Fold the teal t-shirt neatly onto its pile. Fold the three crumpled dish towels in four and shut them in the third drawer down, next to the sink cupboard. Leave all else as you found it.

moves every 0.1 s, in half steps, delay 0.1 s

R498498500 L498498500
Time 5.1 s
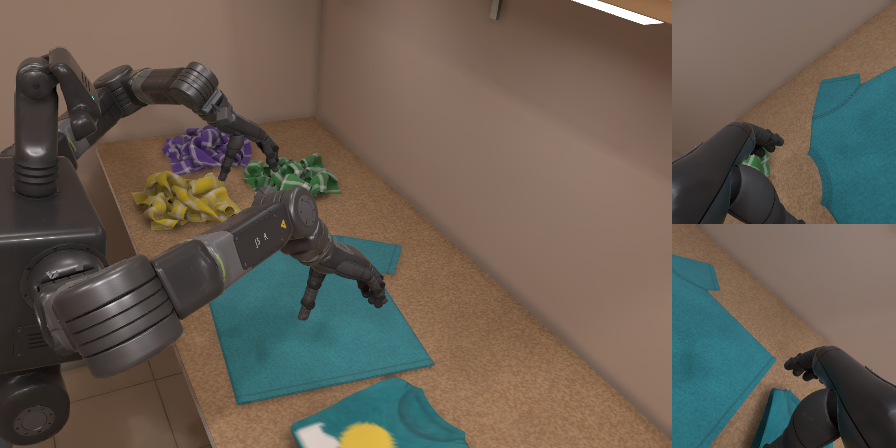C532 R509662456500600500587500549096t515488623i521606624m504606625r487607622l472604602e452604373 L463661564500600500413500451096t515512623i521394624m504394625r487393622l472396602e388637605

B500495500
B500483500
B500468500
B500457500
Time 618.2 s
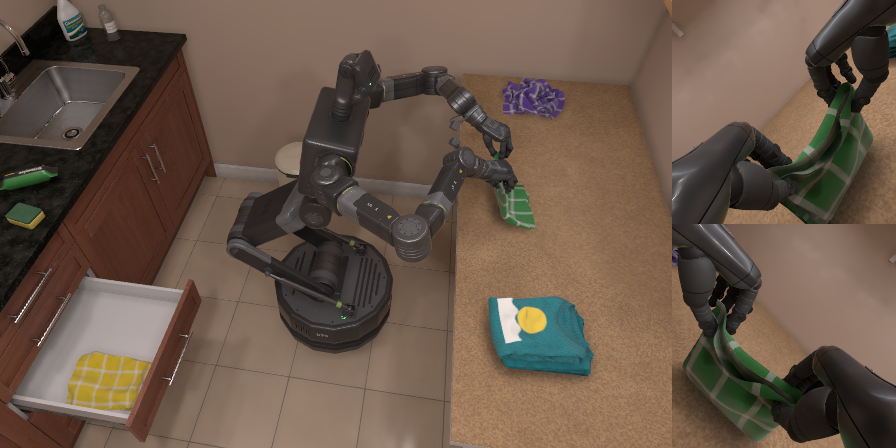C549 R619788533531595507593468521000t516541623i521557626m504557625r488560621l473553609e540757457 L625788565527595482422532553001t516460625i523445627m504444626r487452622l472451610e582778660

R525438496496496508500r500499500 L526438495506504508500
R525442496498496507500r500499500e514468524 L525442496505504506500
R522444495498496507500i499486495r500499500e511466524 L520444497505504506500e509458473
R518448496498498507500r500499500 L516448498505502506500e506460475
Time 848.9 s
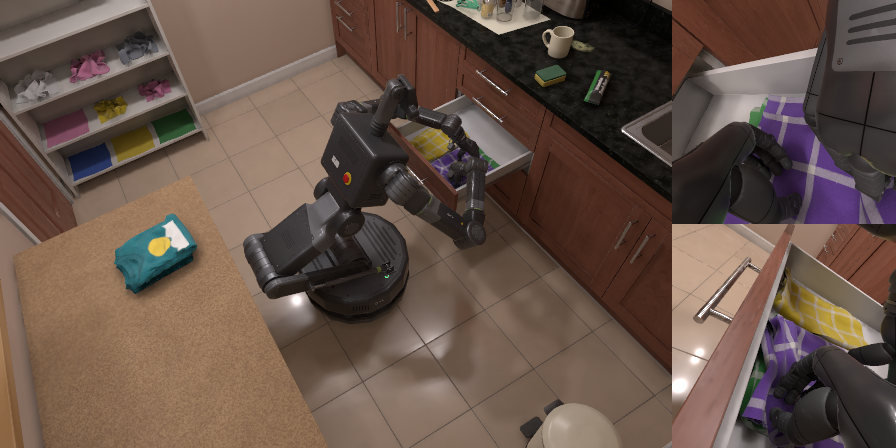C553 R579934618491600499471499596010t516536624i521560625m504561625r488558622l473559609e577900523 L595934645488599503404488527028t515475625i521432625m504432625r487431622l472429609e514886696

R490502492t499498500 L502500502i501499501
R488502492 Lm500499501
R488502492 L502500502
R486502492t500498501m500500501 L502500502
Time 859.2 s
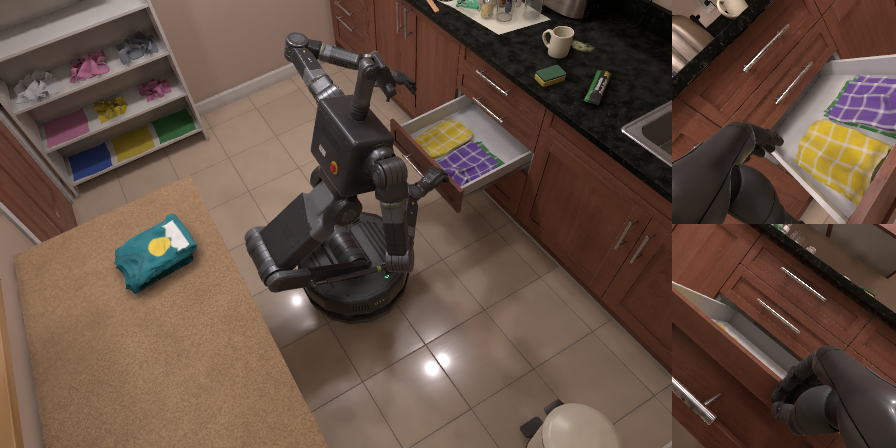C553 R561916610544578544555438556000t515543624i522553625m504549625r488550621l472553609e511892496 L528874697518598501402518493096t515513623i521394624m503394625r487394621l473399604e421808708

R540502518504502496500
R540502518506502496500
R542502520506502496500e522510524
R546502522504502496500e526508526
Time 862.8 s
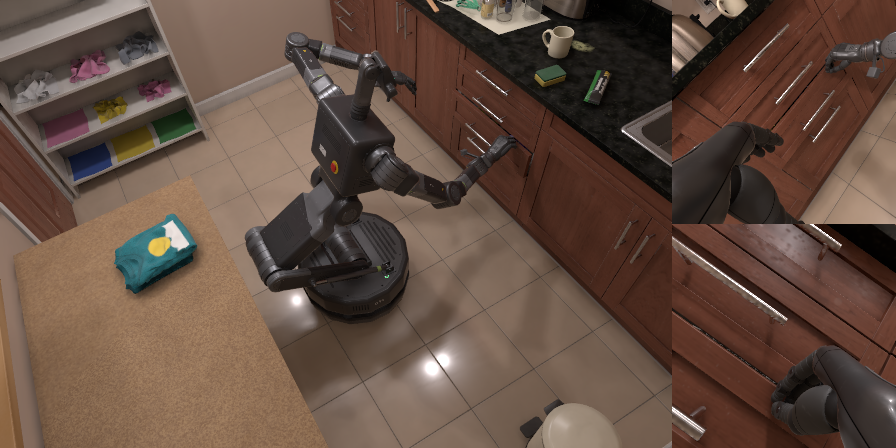C553 R640916652563558552544418538000t515543624i522553625m504549625r488550621l472553609e558880557 L528874697518598501402518493096t515513623i521394624m503394625r487394621l473399604e421808708

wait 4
R502498502
R506498504
R512498506
R514498508
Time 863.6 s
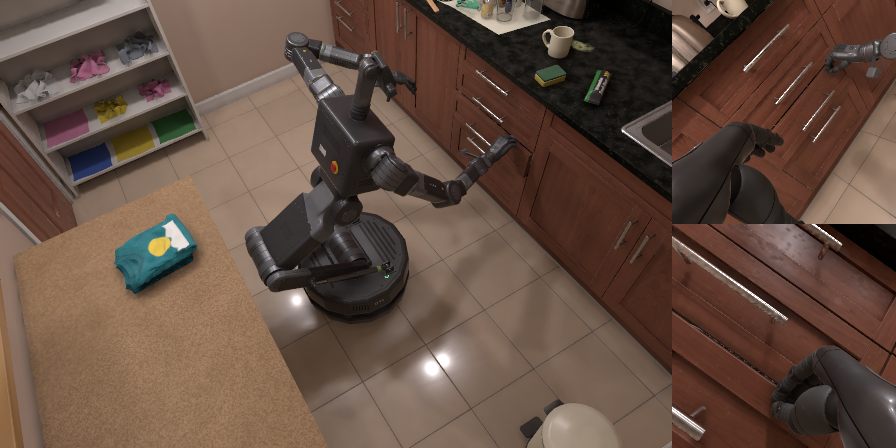C553 R640916652563558552544418537000t515543624i522553625m504549625r488550621l472553609e559880558 L528874697518598501402518493096t515513623i521394624m503394625r487394621l473399604e421808708

R516500508
R514498508
R512496506
R510496502
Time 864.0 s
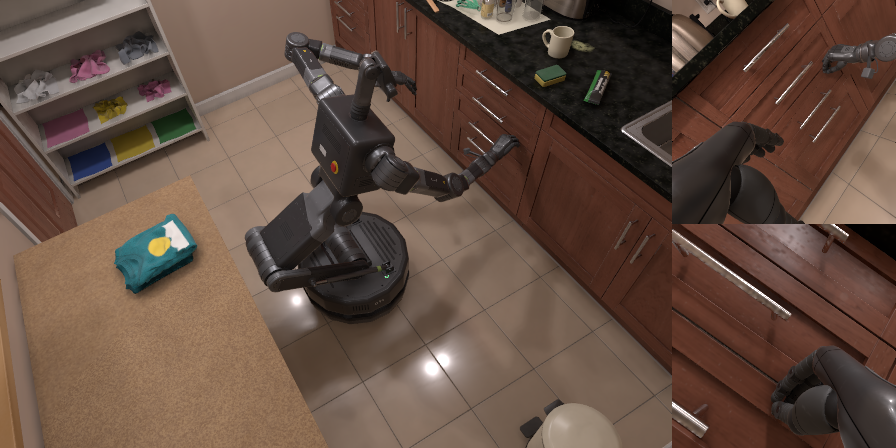C553 R643916654562558553544418538000t515543624i522553625m504550625r488551621l472553609e561876563 L528874697518598501402518493096t515513623i521394624m503394625r487394621l473399604e421808708

hold
hold
R502498500
hold
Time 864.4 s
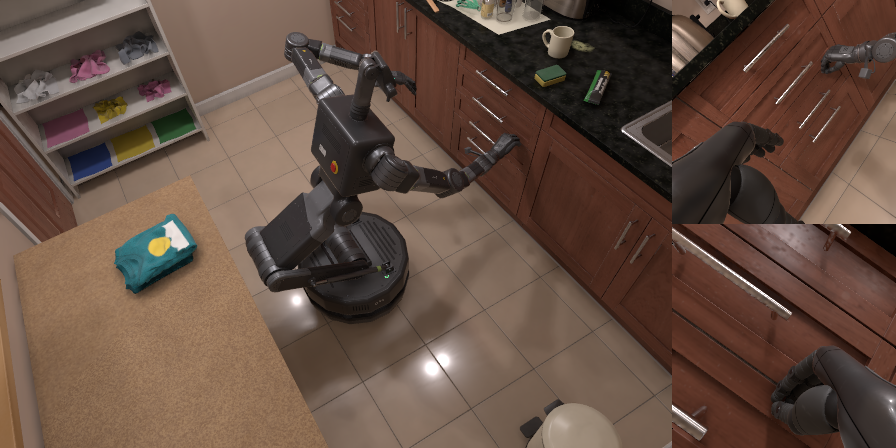C553 R645916655562558553544418538000t515543624i522553625m505548624r488550621l472553609e561874565 L528874697518598501402518493096t515513623i521394624m503394625r487394621l473399604e421808708

hold
R490498492500500502500
R476498486498498504500
R468496480t500501499i499499500m500502500r500502501l500501500
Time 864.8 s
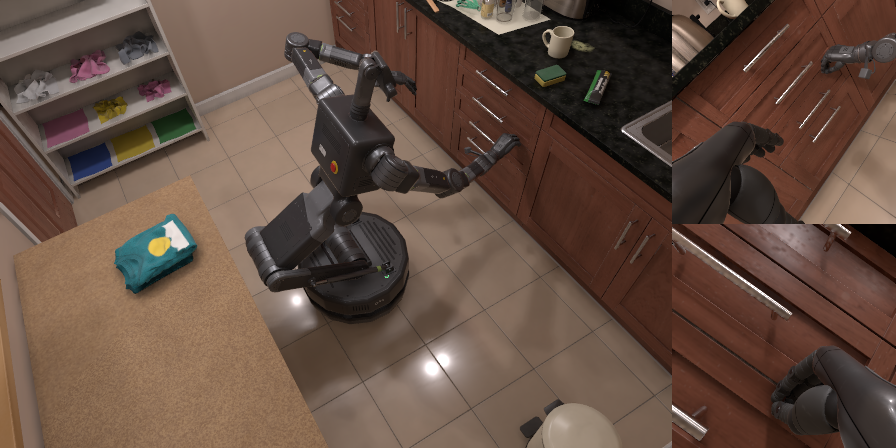C553 R644916654562558552544418537000t515543624i522553625m504549625r488550621l472553609e561875564 L528874697518598501402518493096t515513623i521394624m503394625r487394621l473399604e421808708

R468492480t500498500i499500500m500504500r500503500l500503500
R466492478498498502500t500494500i500502500m500506500r500506500l500505500
R466492478t500496501i500501500r500504500
R464492476498498504500t500494500i500505500m500506500r500505500l500506500
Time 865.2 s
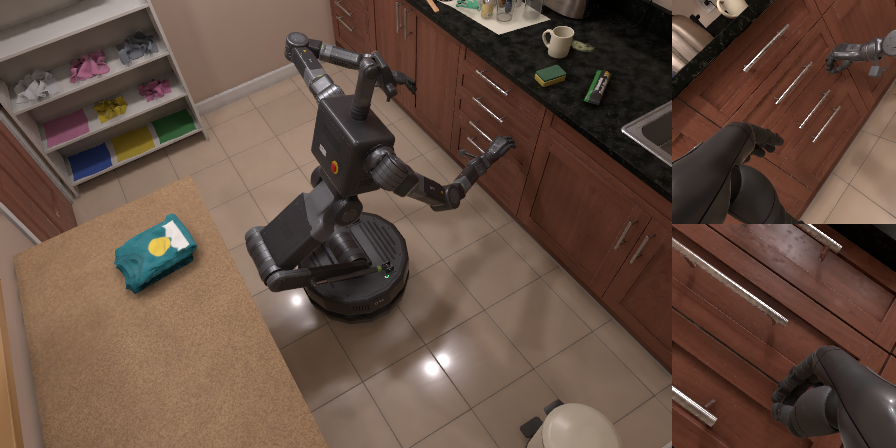C553 R637916651561560552545420540000t515541624i521554625m504553625r488554621l473556609e556883553 L528874697518598501402518493096t515513623i521394624m503394625r487394621l473399604e421808708

R462490474498498504500t500497500i500503500m500503500l500503500
R462486472496498504500t500493500i500507500m500507500r500507500l500507500e466528462
R462484470496496504500t500497500i500503500m500502500r500503500l500502500e489514452
R460480468494496506500t500493500i500507500m500507500r500506500l500506500
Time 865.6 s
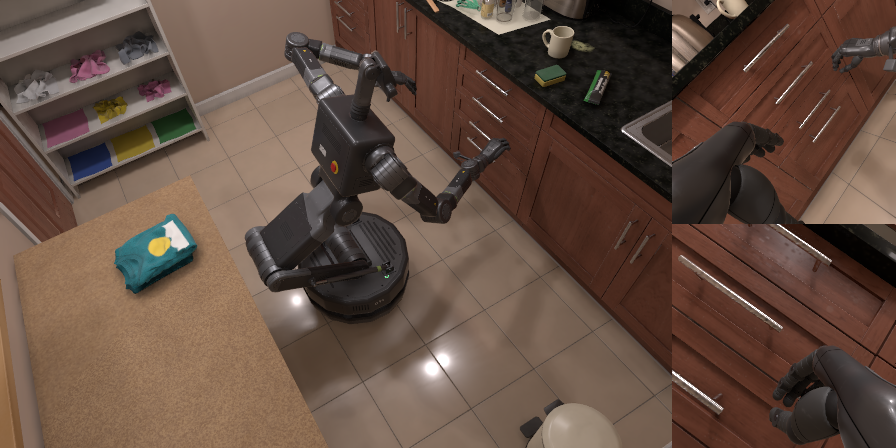C553 R629914645558563551547422542009t515535624i521559625m504559625r488560621l473562609e548890545 L528874697518598501402518493096t515513623i521394624m503394625r487394621l473399604e421808708

R460480466494496506500t500498500i500502500m500502500r500502500l500502500
R458478466494496508500t500493500i500507500m500507500r500507500l500507500
R456480466492496508500t500497500i500502500m500502500r500502500l500502500
R456476464492496508500t500493500i500507500m500507500r500507500l500507500
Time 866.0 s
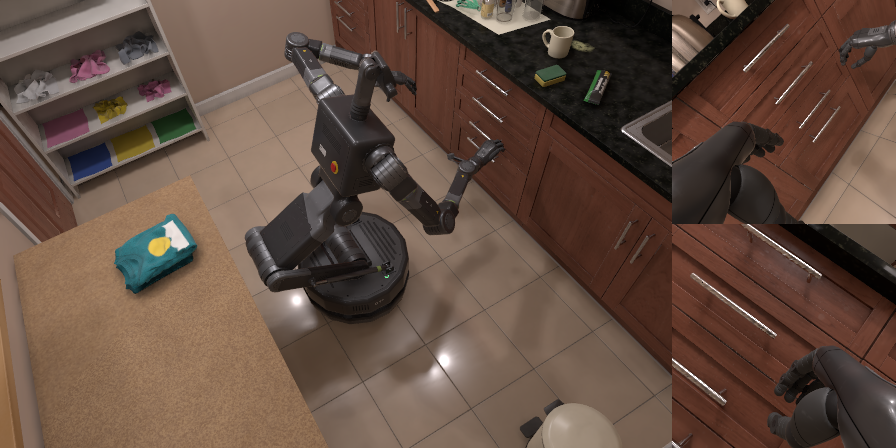C553 R620910638554568550549426546021t515529624i521565625m504565625r488565621l473567609e551889531 L528874697518598501402518493096t515513623i521394624m503394625r487394621l473399604e421808708

R458476464494496508500t500498500i500502500m500502500r500502500l500502500
R460474464492494508500t500493500i500507500m500507500r500507500l500507500e527468446
R462474464492494510500t500498500i500502500m500502500r500502500l500502500e529464448
R464474464492496508500t500493500i500507500m500507500r500507500l500507500e524466454
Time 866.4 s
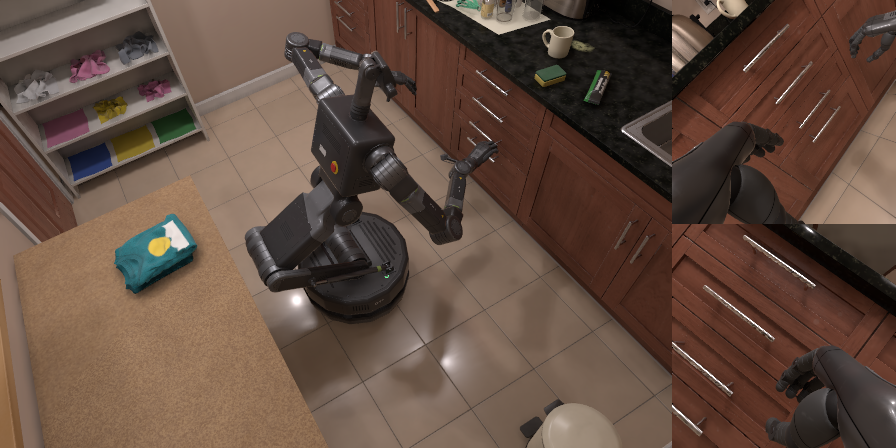C553 R611906630548574548552432552032t515523624i521571625m504571625r488571621l473573610e555884518 L528874697518598501402518493096t515513623i521394624m503394625r487394621l473399604e421808708

R464476464492498508500t500498500i500502500m500502500r500502500l500502500e518468460
R466474466492496508500t500493500i500506500m500506500r500506500l500507500e516468464
R468474468492496508500t500498500i500502500m500502500r500502500l500502500
R472476468492496508500t500493500i500506500m500506500r500507500l500506499
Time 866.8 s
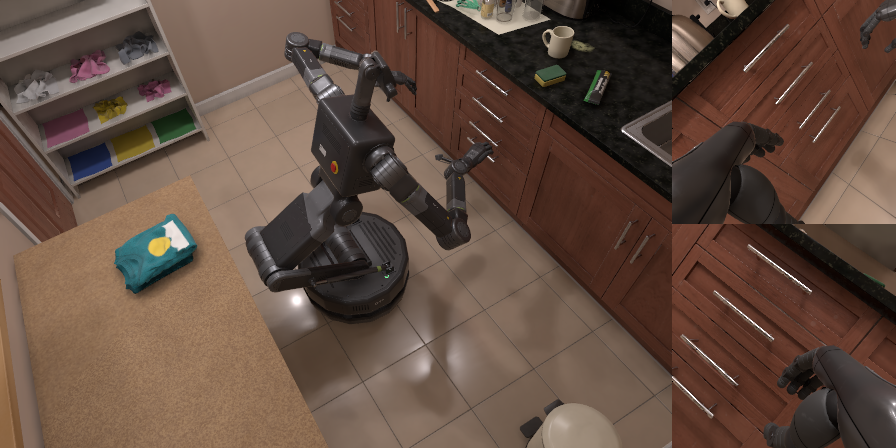C553 R603900623542579544554439558043t515518624i521576625m504576625r488577621l473579610e559877508 L528874697518598501402518493096t515513623i521394624m503394625r487394621l473399604e421808708

R474476470492496508500t500498500i500502500m500502500r500502500l500501499
R476476472492498506500t500493500i500506500m500506500r500506500l500506500
R476478472494498506500t500498500i500502500m500502500r500501500l500502500
R478478474494498506500t500493500i500507500m500506500r500506500l500506500
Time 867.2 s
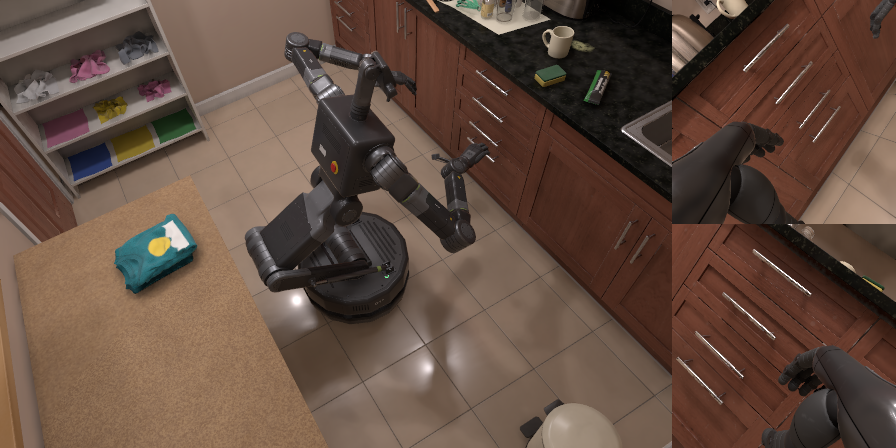C553 R597896616537584540556446562054t515512624i521581625m504582625r488582621l472584609e562871502 L528874697518598501402518493096t515513623i521394624m503394625r487394621l473399604e421808708

R480478476494498506500t500498500i500502500m500502500r500502500l500501500
R482480476494498506500t501493500i500506500m500507500r500507500l501502500
R484482478496498504500t501489500i500510500m500511500r500511500l500508497
R490488486498498502500t500485500i500515500m500515500r500515500l499514494
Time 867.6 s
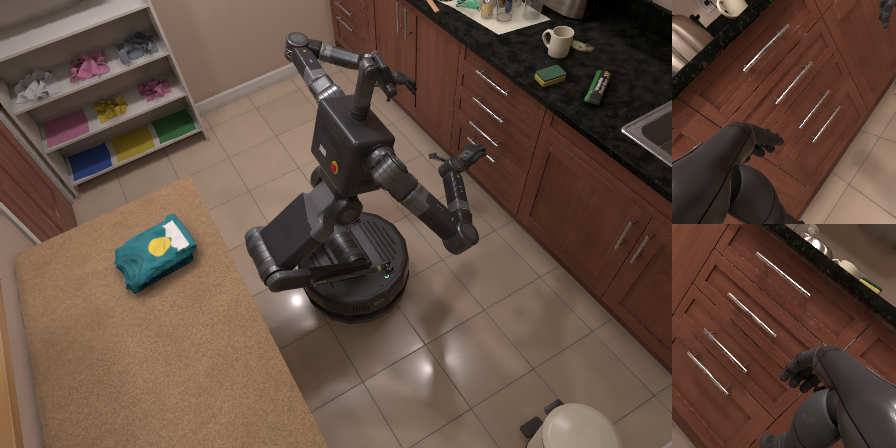C553 R592892611532587537557451566065t515507624i521587626m504587625r488587622l473587610e563866497 L528874697518598501402518493096t515513623i521394624m503394625r487394621l473399604e421808708

Rt500485498i500515498m500515500r500514500l500510496
Rt500491498r500510500l500507496
Rl499507496
Ri500501500
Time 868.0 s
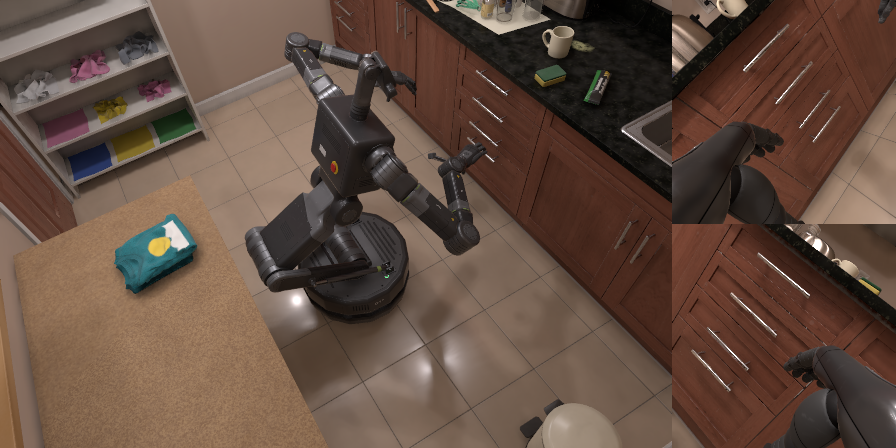C553 R591891609531588536557452567096t515489623i521605624m504605625r488606622l473600605e563865496 L528874697518598501402518493096t515513623i521394624m503394625r487394621l473399604e421808708

hold
hold
hold
hold
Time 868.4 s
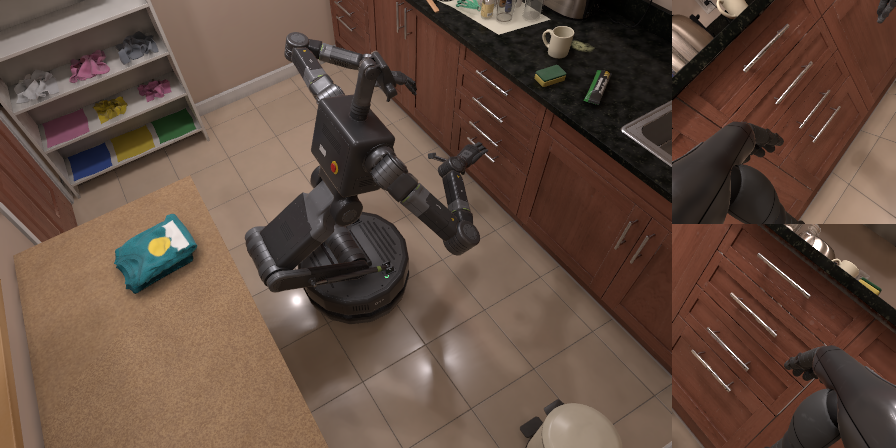C553 R591891609531588536557452567096t515488623i521606624m504606625r487607622l472604602e563865496 L528874697518598501402518493096t515513623i521394624m503394625r487394621l473399604e421808708

hold
hold
hold
hold
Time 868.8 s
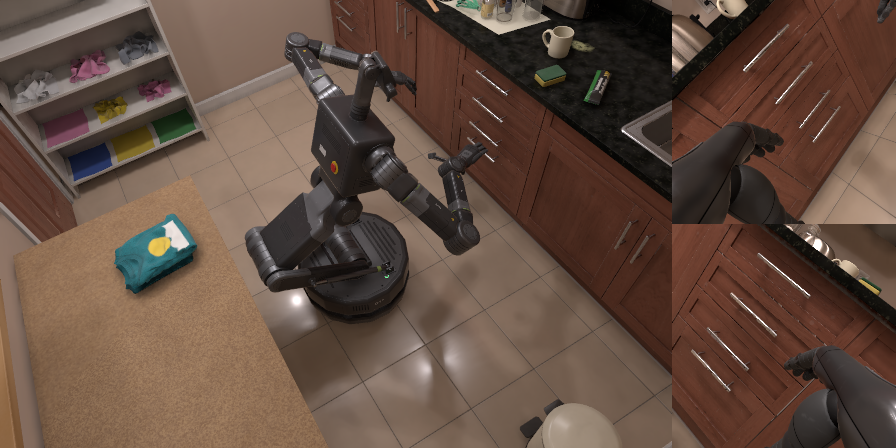C553 R591891609531588536557452567096t515488623i521606624m504606625r487607622l472604602e563865496 L528874697518598501402518493096t515513623i521394624m503394625r487394621l473399604e421808708

hold
hold
hold
hold
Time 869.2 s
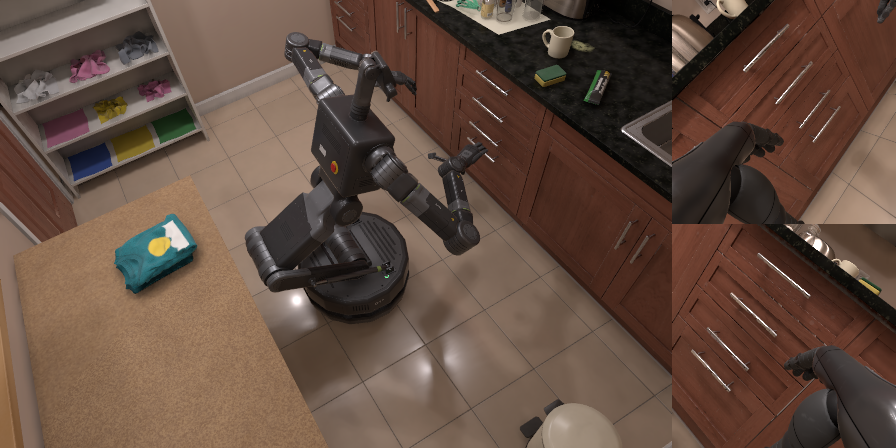C553 R591891609531588536557452567096t515488623i521606624m504606625r487607622l472604602e563865496 L528874697518598501402518493096t515513623i521394624m503394625r487394621l473399604e421808708

done
